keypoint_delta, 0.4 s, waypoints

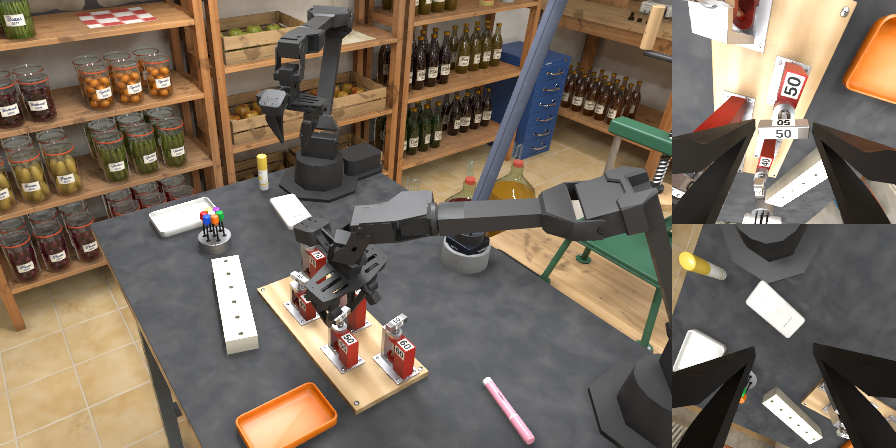R -92 524 1132, -1 100 0, 94 1 -34, 52. L 9 628 686, -16 97 16, -69 1 -72, 52. Camera 733, 0 55 84, 100 -1 0

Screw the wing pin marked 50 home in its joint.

R500500500504500498496500501 L481496519531507469531507469
